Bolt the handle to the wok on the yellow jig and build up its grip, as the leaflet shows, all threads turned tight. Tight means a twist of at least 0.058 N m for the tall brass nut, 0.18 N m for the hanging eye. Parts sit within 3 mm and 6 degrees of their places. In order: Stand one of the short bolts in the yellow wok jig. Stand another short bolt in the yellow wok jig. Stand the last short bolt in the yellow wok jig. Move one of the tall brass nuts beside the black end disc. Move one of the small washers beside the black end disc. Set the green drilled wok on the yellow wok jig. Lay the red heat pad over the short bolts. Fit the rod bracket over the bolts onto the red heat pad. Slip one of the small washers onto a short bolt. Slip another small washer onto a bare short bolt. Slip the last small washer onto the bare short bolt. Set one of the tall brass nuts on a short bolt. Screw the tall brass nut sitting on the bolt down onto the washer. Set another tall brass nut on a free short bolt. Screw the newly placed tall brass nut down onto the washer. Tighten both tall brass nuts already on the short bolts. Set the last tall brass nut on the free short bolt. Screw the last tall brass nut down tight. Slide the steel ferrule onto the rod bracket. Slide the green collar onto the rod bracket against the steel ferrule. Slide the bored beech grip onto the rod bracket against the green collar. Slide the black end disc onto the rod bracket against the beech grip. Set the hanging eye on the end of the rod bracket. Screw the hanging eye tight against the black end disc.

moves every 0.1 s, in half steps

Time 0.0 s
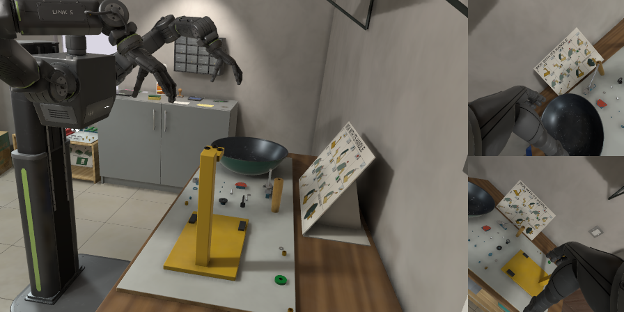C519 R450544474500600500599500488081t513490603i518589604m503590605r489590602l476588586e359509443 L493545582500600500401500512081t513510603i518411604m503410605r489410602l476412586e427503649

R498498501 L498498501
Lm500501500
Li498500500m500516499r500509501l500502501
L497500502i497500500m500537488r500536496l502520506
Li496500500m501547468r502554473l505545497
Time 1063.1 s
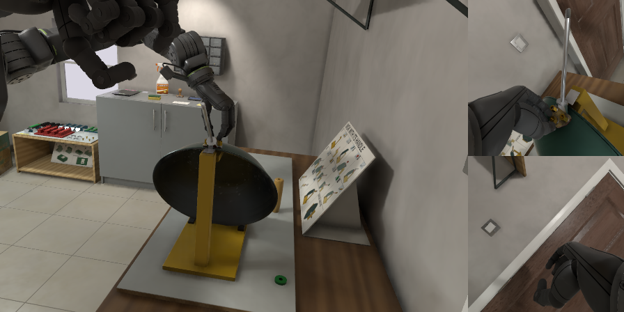C519 R483510320563577491576436489011t514523591i514556592m505536562r492534555l483533550e384526285 L491557444500600500410500543009t512471604i517447605m503452605r489454602l477453592e421503511

L497498499500440500500t500502500i500499500m500497500r500495500l500495500
L497502499500418500500i500502500r500494500l500494500
L496508498502408499500
L497506499502402499500m500499501e536470435
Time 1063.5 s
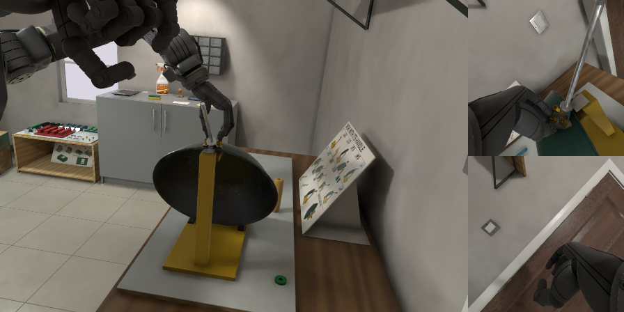C519 R483510320563577491576436489011t514523591i514556592m505536562r492534555l483533550e384526285 L491557444499600500400499504012t512472604i517447605m503449605r489449602l477447592e424499506

L497506499502404499500
L497502502502432499500
L497500502502462499500
Lt501501500
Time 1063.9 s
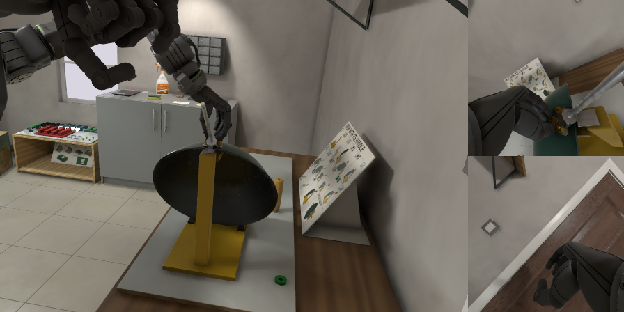C519 R483510320563577491576436489011t514523591i514556592m505536562r492534555l483533550e384526285 L491558444500600500407500463012t512472604i517448605m503448606r489448602l477446592e429495497

hold
L498500501500500500500
L497500499
L497500499500510500500t500496500i500505500m500506500r500505500l500505500
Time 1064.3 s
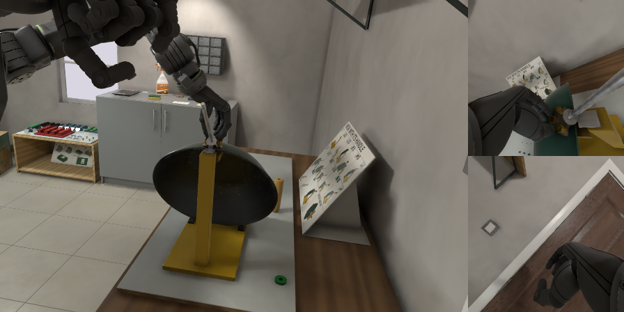C519 R483510320563577491576436489011t514523591i514556592m505536562r492534555l483533550e384526285 L491558444500600500408500460012t512473604i517448605m503448606r489448602l477446592e429495497

L497502499500526500500
L497502499500532500500t501496501i500506500m500506500r500505500l500505500
L497502502500524500500t500501500i500501499m500506499r500506500l500506500
L497500502500526500500t501496499i500504499m500501499r500506500l500506500e491504516
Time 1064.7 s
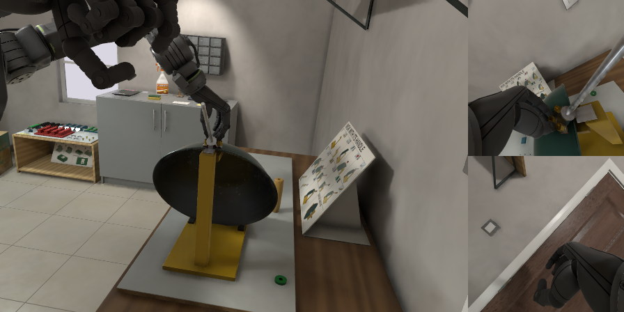C519 R483510320563577491576436489011t514523591i514556592m505536562r492534555l483533550e384526285 L491559444500600501404500474005t512471605i517451606m503455606r489454602l477452592e428497500

L498500501498544501500t501491497i500506498m500501499
L500498500500564500500t501494498i500504499m500499500
L498498501499576498500t501494498i500506498m500501500r500502500l500502500e477522544
L499498503499580498500
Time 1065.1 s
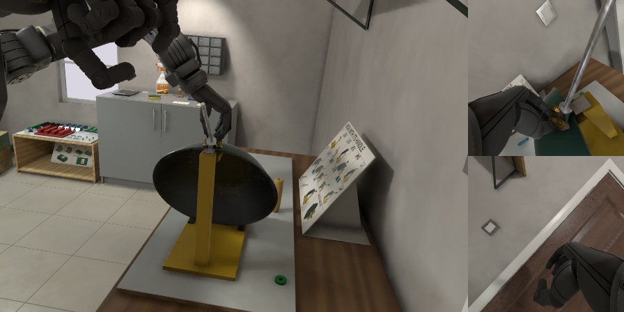C519 R483510320563577491576436489011t514523591i514556592m505536562r492534555l483533550e384526285 L491559443499600501400499505003t512469604i518451606m503456605r489458602l477457592e424499506

L498498501497580499500
L498498501499566498500t501494499i499507498
L498498501499542498500t501493498
Lt500496499i500505499
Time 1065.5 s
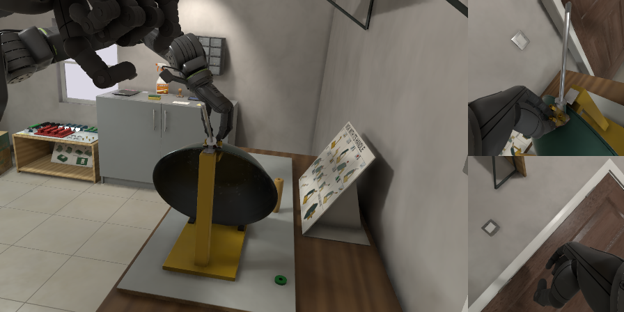C519 R483510320563577491576436489011t514523591i514556592m505536562r492534555l483533550e384526285 L491559444500600500409500541002t513469604i518451606m503457605r489459602l477458592e422503511

hold
Li500506498
L497500499t501495498
hold
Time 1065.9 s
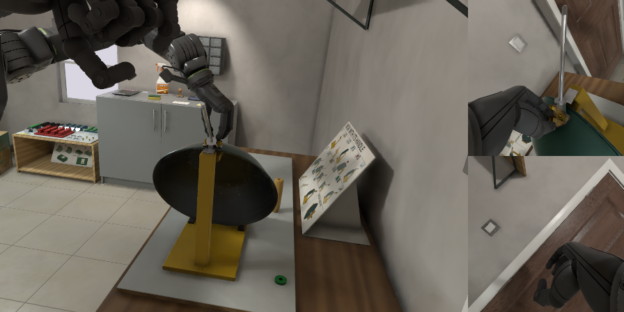C519 R483510320563577491576436489011t514523591i514556592m505536562r492534555l483533550e384526285 L491559444500600500411500545003t512469605i518451606m503457605r489459602l477458592e422503511

hold
L496500498t501494498
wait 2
Lt501495499i500504499
L497498499t500498500i500501500
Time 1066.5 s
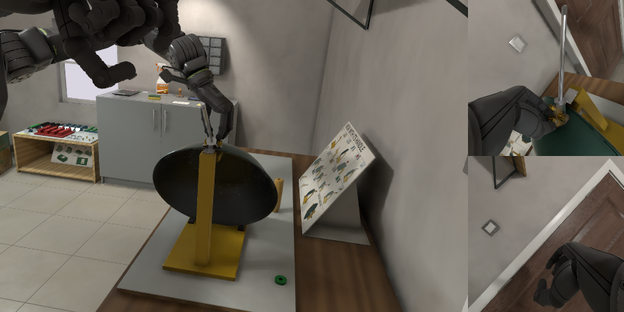C519 R483510320563577491576436489011t514523591i514556592m505536562r492534555l483533550e384526285 L491559444500600500411500545003t513469604i518452606m503457605r489459602l477458592e422503511

L496494501t500501500i500499500m500499500r500499500l500499500
L496492501t500501500i500499500m500498500r500498500l500498500
L497488502500496500500t500502500i500498500m500497500r500497500l500497500
L498488501500490500500t500503500i500498500m500497500r500497500l500497500
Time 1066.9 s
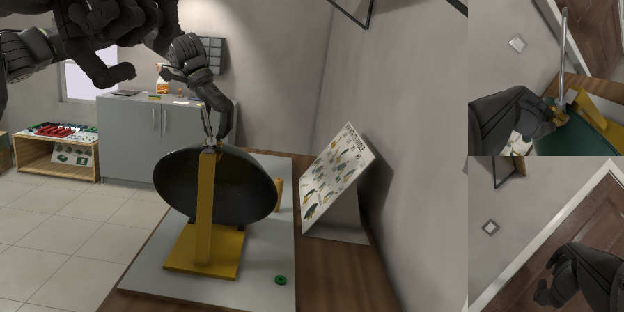C519 R483510320563577491576436489011t514523591i514556592m505536562r492534555l483533550e384526285 L491558444500600500411500545005t512471604i518450606m503455605r489458602l477457592e421503511

L498490501500466500500i500497499m500497500r500497500l500497500e506480484
L497496499500440500500i500496499e513470470
L496502498500418500500i500498500m500495501r500494500l500495500
L496506498500408500500i499500500r500492500l501494500
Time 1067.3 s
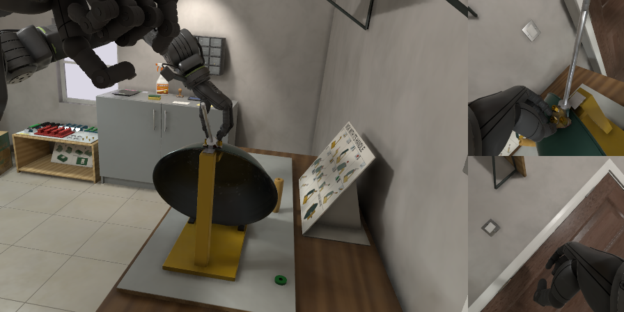C519 R483510320563577491576436489011t514523591i514556592m505536562r492534555l483533550e384526285 L491557444499600500402499518012t512473604i518446605m503451605r489454602l477453592e423499508

L497508499500402500500i500501500m500497500l501494500
L496508501500406500500i500502500l500496500e537474430
L496504501502432499500i500501500
L496500501502462499500
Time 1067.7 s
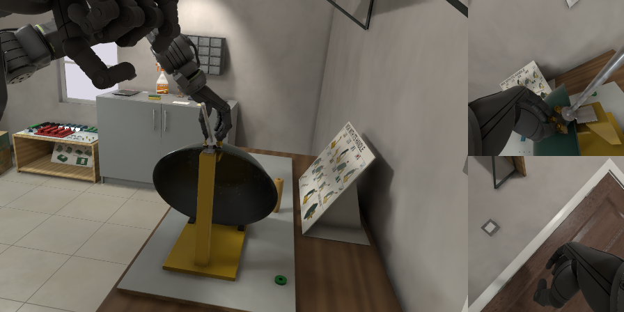C519 R483510320563577491576436489011t514523591i514556592m505536562r492534555l483533550e384526285 L491559443500600499406499466012t512473604i518448606m503449605r489447602l477447592e428495498

Lt501500500
Lt502500500
L498500501
Lt503500500
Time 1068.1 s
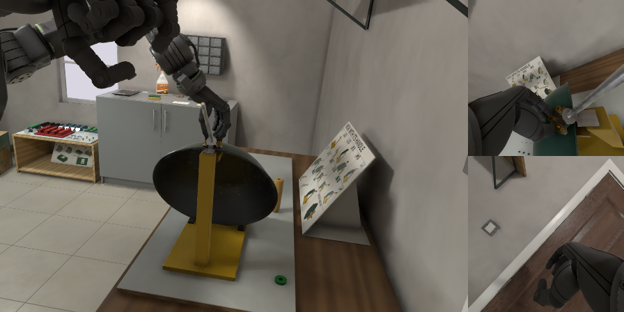C519 R483510320563577491576436489011t514523591i514556592m505536562r492534555l483533550e384526285 L491559444500600500408500460012t511473604i517448606m503449605r489447602l477446592e429494496

hold
hold
L500498500
Lt503501501
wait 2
L497500499
hold
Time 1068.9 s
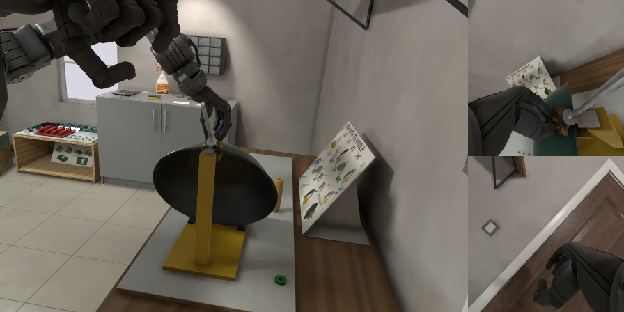C519 R483510320563577491576436489011t514523591i514556592m505536562r492534555l483533550e384526285 L491558444500600500408500460011t512472605i517448606m503449605r489447602l477446592e429494496

Lt503502500
Lt501495500i500506500m500504500r500506500l500506500
L497502499
Li500506499m500504500r500506500l500506500
Lt500501500i500501499m500505500r501506500l500506500
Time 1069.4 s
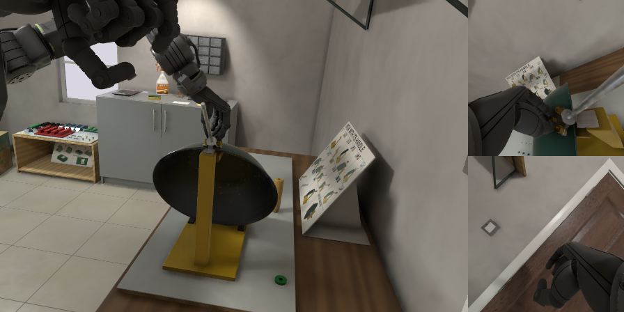C519 R483510320563577491576436489011t514523591i514556592m505536562r492534555l483533550e384526285 L491559443500600500408500460005t512470605i518451606m503453605r489453602l476453592e429494496

L497500499500514500500
L498500501500536500500m500505500
L498500501500558500500t501495499i500504499m500499500r500502500
L498500501499570498500t501490497i500507498m500499499
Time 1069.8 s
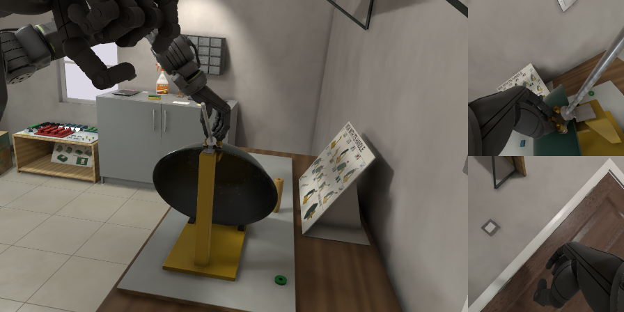C519 R483510320563577491576436489011t514523591i514556592m505536562r492534555l483533550e384526285 L491559443499600500402499481004t512470605i518450606m503456605r490458603l476456592e427496500

L498498501499574498500t501489497e476522547
L498498501499574498500i499507498
L499498503500574500500t502494498
L501498502500574500500t502495499
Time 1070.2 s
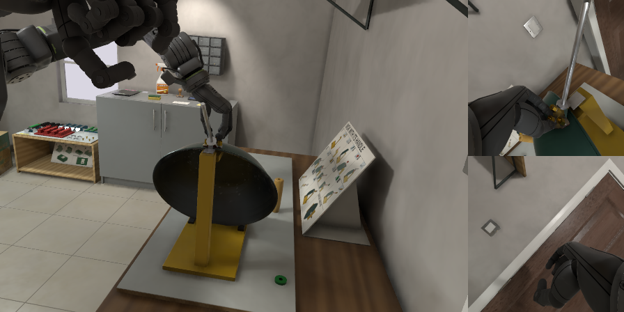C519 R483510320563577491576436489011t514523591i514556592m505536562r492534555l483533550e384526285 L491559443499600500402499519002t511467604i518450606m503455604r490458603l476457592e423500508

L500498500499560498500t502497499i500505498
L499498498499538498500
Lt502495499
Lt501494498i500504499
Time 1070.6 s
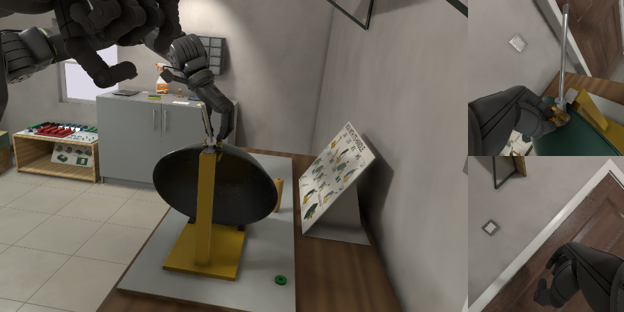C519 R483510321563577491576436489011t514523591i514556592m505536562r492534555l483533550e384526285 L492559444500600500411500545004t512470605i517451605m503455604r490458603l476457592e422503511

L496500498t501493498
Lt501492497i500504499
Lt501493498
L497498499t500498500i500501500
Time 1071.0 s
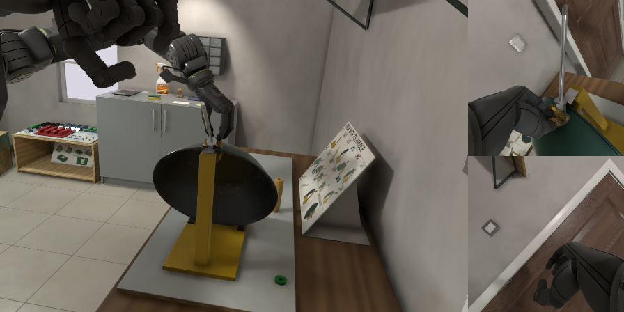C519 R483510320563577491576436489011t514523591i514556592m505536562r492534555l483533550e384526285 L492559444500600500411500545003t512469604i517451606m503455604r490458603l476457592e422503511

Lt500501500i500499500r500499500l500499500
L497494499t500502500m500498500r500498500l500498500
L497492499t500502500i500498500m500497500r500497500l500497500
L496488501500496500500t500503500i500497500m500496500r500497500l500497500
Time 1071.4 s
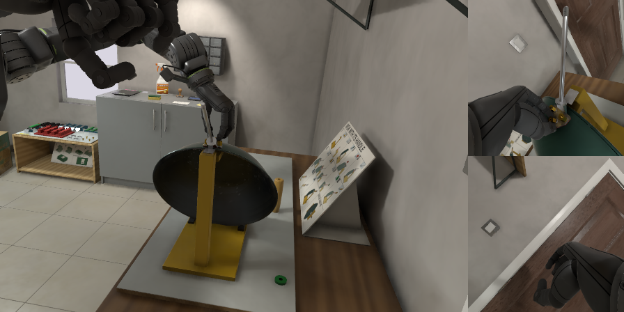C519 R483510320563577491576436489011t514523591i514556592m505536562r492534555l483533550e384526285 L492558444500600500411500545007t512472605i517451606m503454604r490456603l476455592e422503511

L497488502500490500500i500496500m500497500r500497500l500497500e500486493
L497490499500466500500i500495500
L497496499500440500500t501501500i500497500m500498500r500498500l500498500
L496504498500418500500i500501500m500498501r500493500l500494500e526488463
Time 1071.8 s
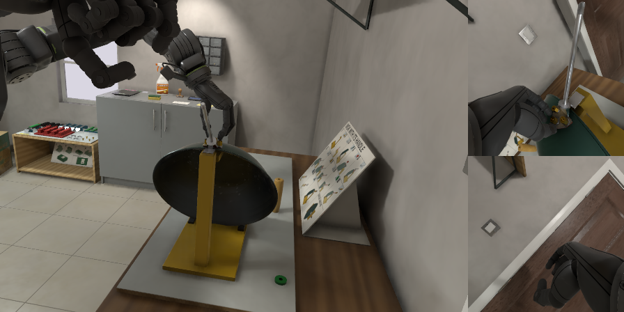C519 R483510320563577491576436489011t514523591i514556592m505536562r492534555l483533550e384526285 L491557444499600500403500524013t512474605i517446605m503450604r490453603l476451592e422500509

L497508499500408500500t501500500m500498501r500494500l500494500
L497508499500402500500e538478438
L497506499502406499500e537472430
L496502501502432499500t500499500m500499500
